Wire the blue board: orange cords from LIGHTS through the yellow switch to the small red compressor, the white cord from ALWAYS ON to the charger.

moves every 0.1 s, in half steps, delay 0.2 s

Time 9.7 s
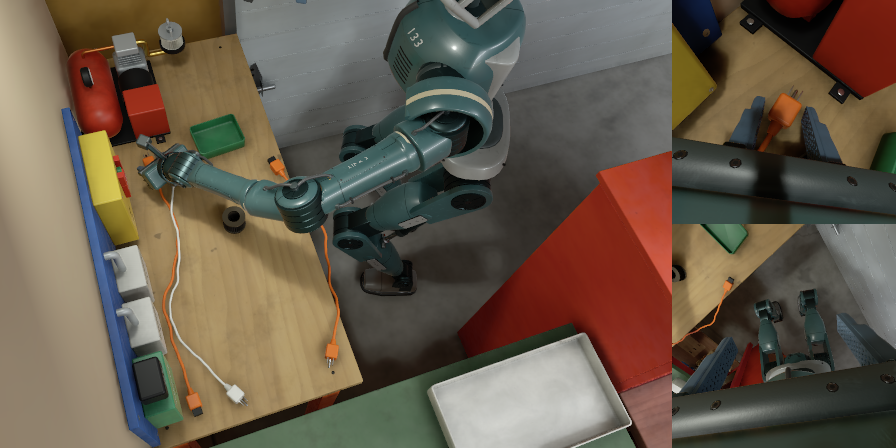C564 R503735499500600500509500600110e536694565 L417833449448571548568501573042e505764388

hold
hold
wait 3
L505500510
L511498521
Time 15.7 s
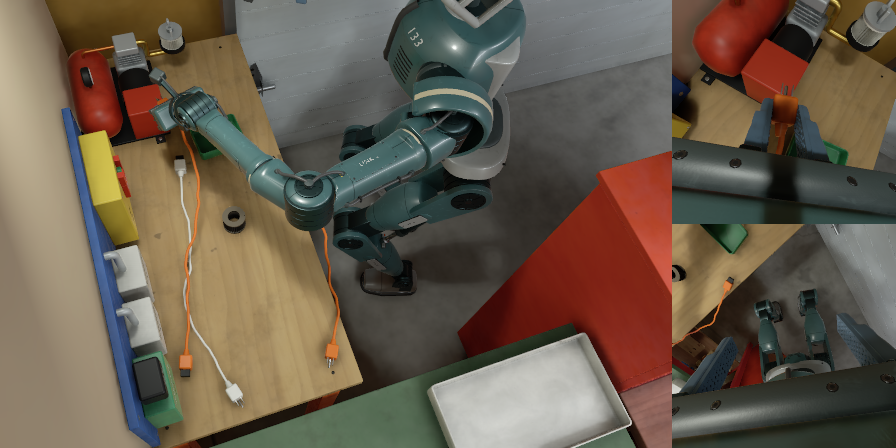C564 R503735499500600500509500600110e536694565 L432796466455571554577501564024e507746382

L584472559500470497500
L581476554499466499500
L575478546500462500500
L555486524500462500500
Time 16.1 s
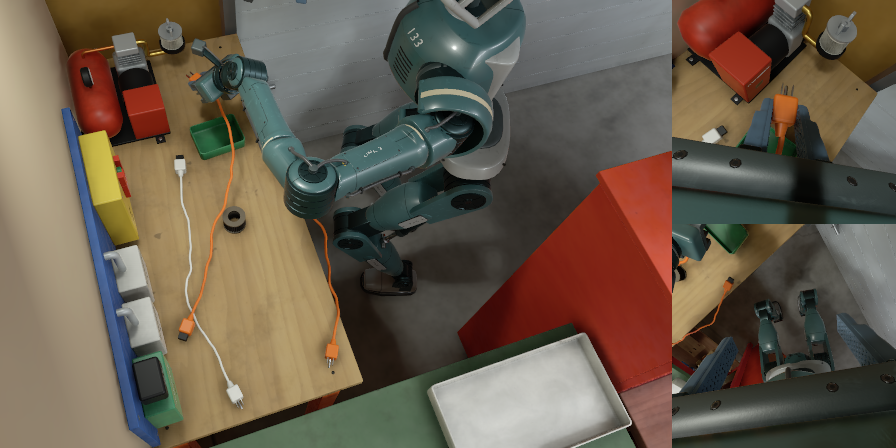C564 R503735499500600500509500600110e536694565 L449789478445571543562501578024e506739384

L533494500500460500500e483484539
L503504470500460500500e492492520
L481512447500460500500e500502497
L458522425501462499500e508510480
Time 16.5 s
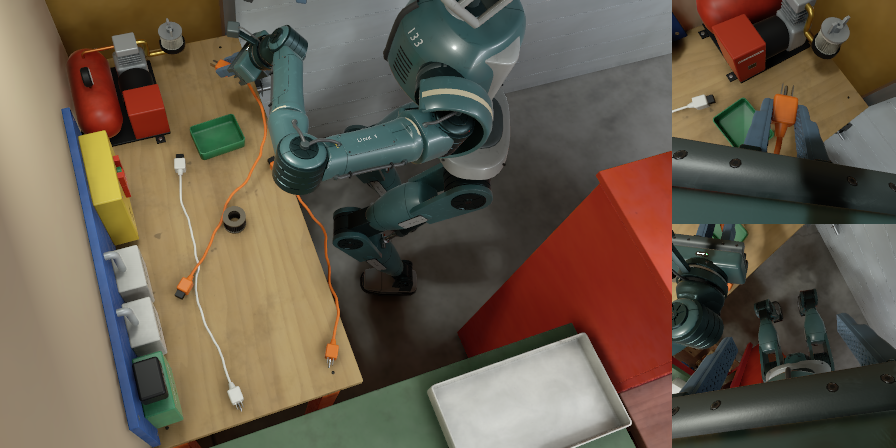C564 R503735499500600500509500600110e536694565 L461785483434571527539501592024e502736394

L442526413500466500500
L436528407500468500500
L435530406499470499500
L433532410499470501500
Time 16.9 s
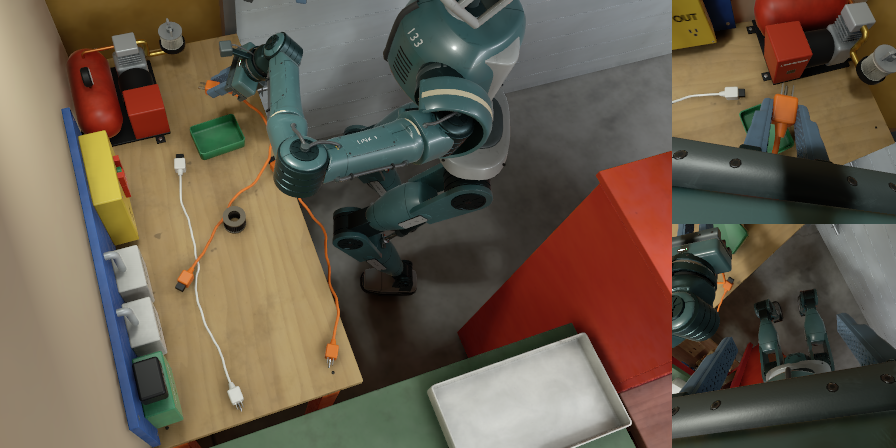C564 R503735499500600500509500600110e536694565 L454789469429570509513500599024e503737391

L435536412499472501500e508516483
L435542414499472501500
L437548421500472500500
L446562438500476500500
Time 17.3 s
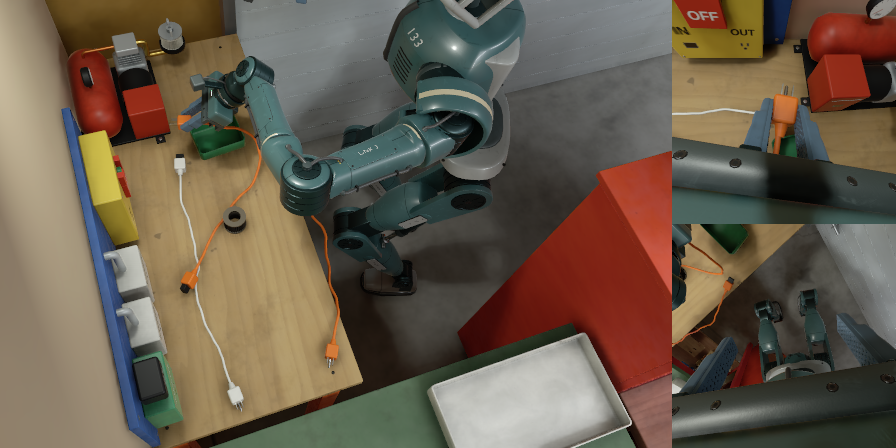C564 R503735499500600500509500600110e536694565 L440796451429570493491501600024e505742386

L453568456500480500500
L467566474499486501500
L474558487499490501500e487524523
L483546492500492500500
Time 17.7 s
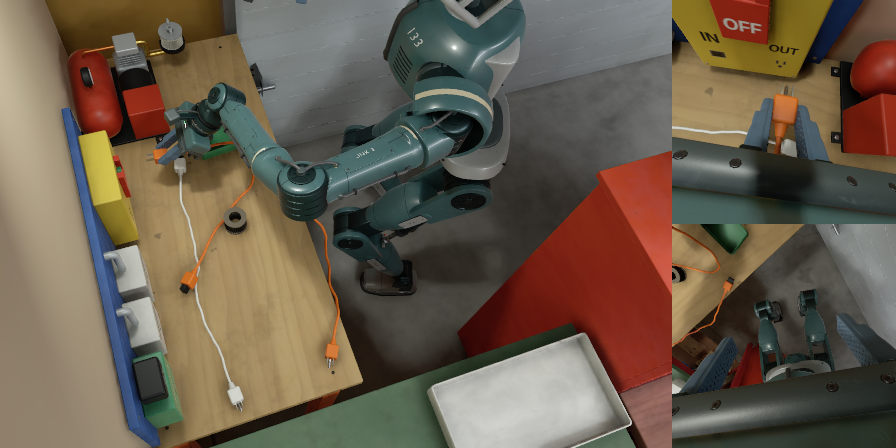C564 R503735499500600500509500600110e536694565 L427808437432571481473500596024e504748387

L487532496500494500500
L496518499
hold
hold
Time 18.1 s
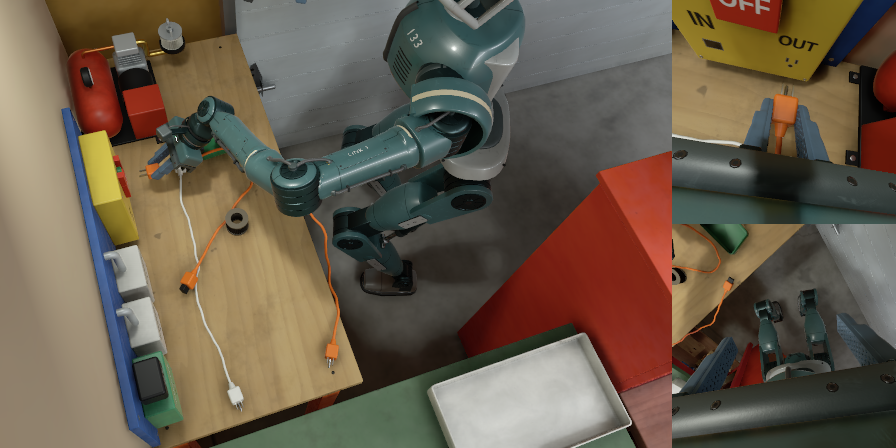C564 R503735499500600500509500600110e536694565 L423818435433570476467501594024e502753391

hold
L493500496
L486502492
L480504492
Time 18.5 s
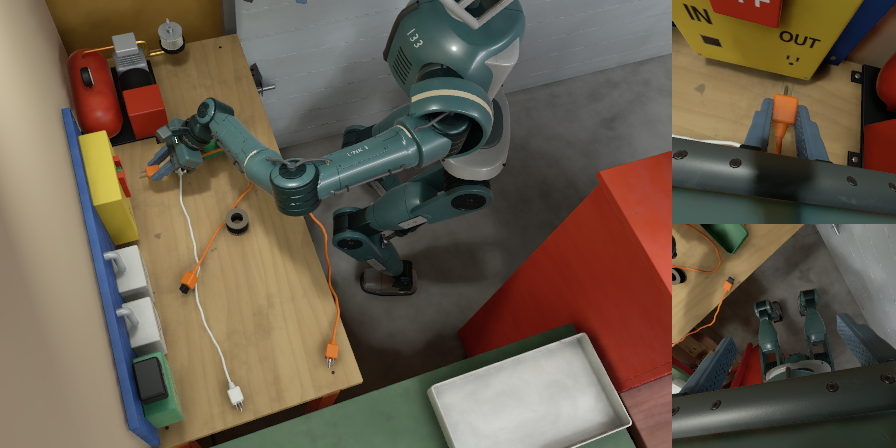C564 R503735499500600500509500600110e536694564 L423819435433570476467501594024e502754391

L477504492
L477502492
L479500494
L481500494
